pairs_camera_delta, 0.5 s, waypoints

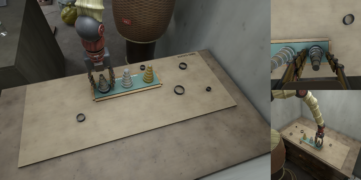R -145 -32 696, -3 57 82, -96 22 -18, 65. Camera 635, 3 -56 -83

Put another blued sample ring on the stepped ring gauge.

position x=+38 y=-56 z=-81 rotation rx=+0.1 ry=+0.0 rz=+0.0
